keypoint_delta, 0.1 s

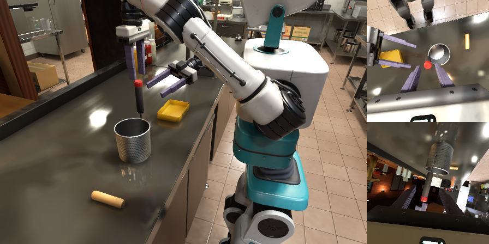R -100 384 876, -72 28 -63, 68 11 -73, 80. L -160 301 824, 0 100 0, -37 0 -93, 50. Base. Camera 620, 1 52 85, 100 -2 0

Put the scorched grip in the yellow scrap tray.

R496504497500505504496487498 L500501500500499499499499499 B500500500
